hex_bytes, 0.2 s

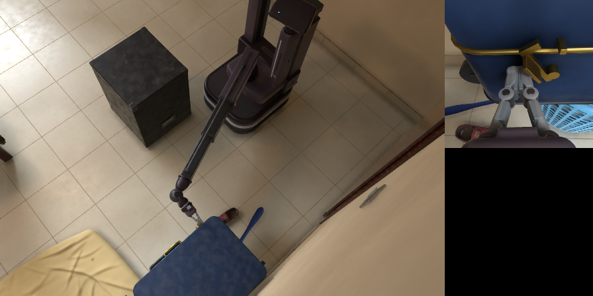R -44 2050 422, 68 25 -69, -71 0 -70, 0. Camera 2560, 3 92 39, 100 -4 0

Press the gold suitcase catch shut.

88A84D7DE8008CD803FFF
